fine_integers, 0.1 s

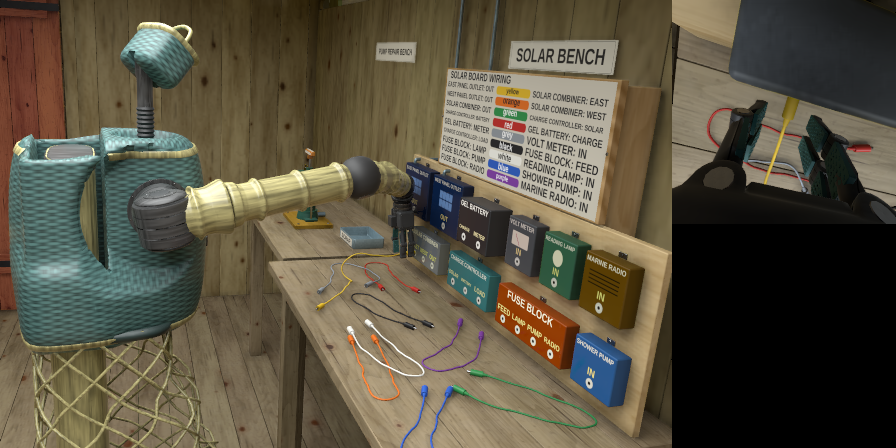R 922 192 89, 11 -1 -99, -8 -100 0, 54. Base. Camera -95 -1675 726, 36 90 -26, 93 -36 5
92160,19238,8943,31281,-1190,1723,5360,0,0,0

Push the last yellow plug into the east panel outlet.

91281,19245,9211,31282,-1187,1722,5361,-1,0,1
